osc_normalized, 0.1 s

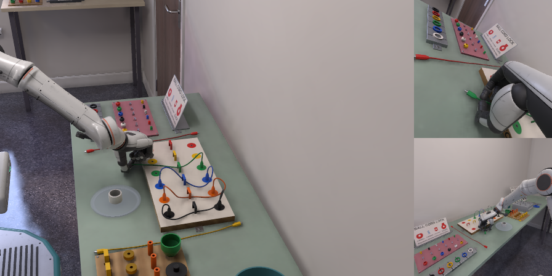R 619 -123 5, 9 11 -99, 63 76 14, 0, tips 24 54 156, 27 75 158, 9 62 106, -14 57 94, -30 56 84. Base. Camera 448 -1514 1002, 26 81 -53, 96 -28 4

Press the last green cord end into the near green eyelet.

[0.000, 0.000, 0.000, 0.000, 0.000, 0.000, 1.00, 0.006, 0.028, -0.010, 0.006, -0.027, -0.016, 0.001, 0.003, -0.011, 0.001, 0.000, -0.013, -0.003, 0.000, -0.007, 0.000, 0.000, 0.000]
